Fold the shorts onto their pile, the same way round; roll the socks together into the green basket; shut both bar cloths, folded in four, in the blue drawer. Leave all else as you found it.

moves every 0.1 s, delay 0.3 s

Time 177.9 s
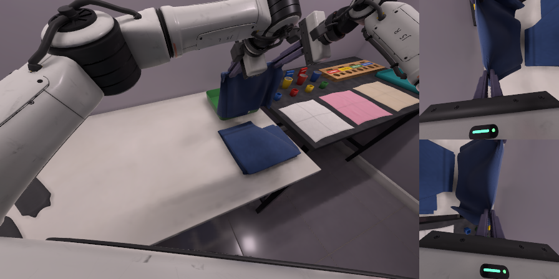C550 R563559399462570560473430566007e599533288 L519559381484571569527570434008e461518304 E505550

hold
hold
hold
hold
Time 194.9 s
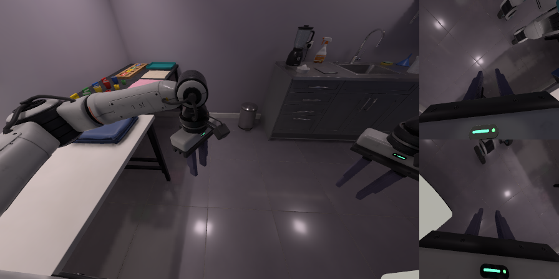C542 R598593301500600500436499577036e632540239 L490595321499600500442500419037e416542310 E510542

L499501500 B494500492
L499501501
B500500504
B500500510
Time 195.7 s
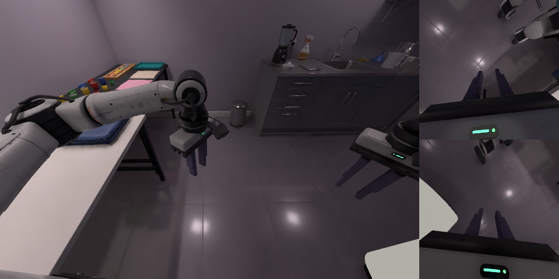C542 R598593301500600500436500577036e632540235 L489595321500600500442500418037e417542310 E510542

B500500534
B500500539
B500500544
B500500548
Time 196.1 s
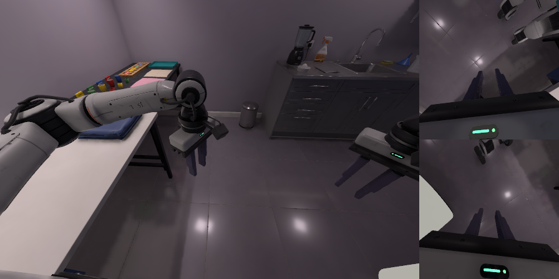C542 R597593302500600500436500577036e632540236 L489595321500600500442500418037e416542309 E510542

B500500552
B500500556
R499500501 L499500500500499500500 B500500559
B500500563
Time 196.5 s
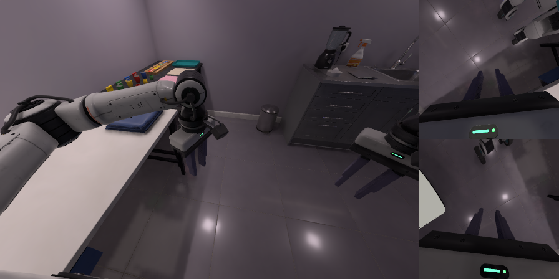C542 R597593302500600500436500577036e632540234 L489595321500600500442500419037e418542311 E510542

B500500567
B500500570
B500500572
B500500575
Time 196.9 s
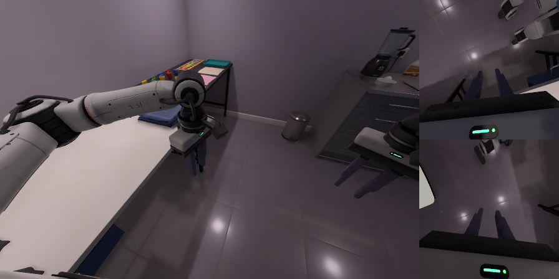C542 R597593302500600500436500577036e632540237 L489595321500600500443500418037e416542309 E510542

B500500577
B500500579
B500500581
B500500583
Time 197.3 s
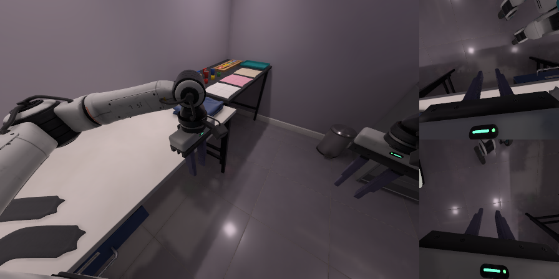C542 R597593302500600500436500577036e633540233 L489595321500600500443500418037e419542312 E510542

B500500584
B500500584
B500500585
B500500585
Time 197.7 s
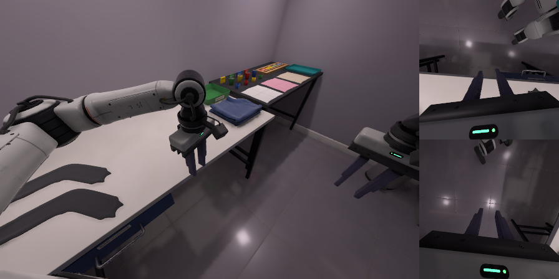C542 R597593302500600500436500577036e633540232 L489595321500600500443500418037e419542312 E510542

B500500585
B500500585
B500500584
B500500583
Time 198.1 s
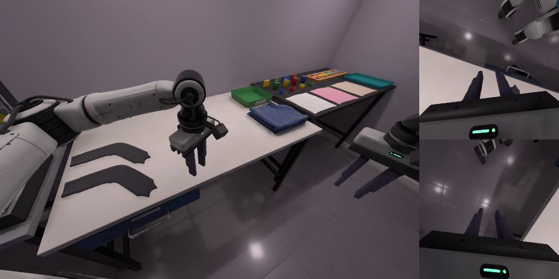C542 R597593302500600500436500577036e633540232 L489595321500600500443500418037e419542312 E510542

B500500581
B500500580
B500500578
B500500576
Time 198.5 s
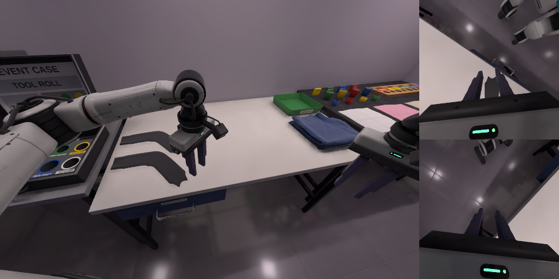C542 R597593302500600500436500577036e632540237 L489595321500600500443500418037e416542309 E510542

B500500574
B500500571
B500500568
B500500565
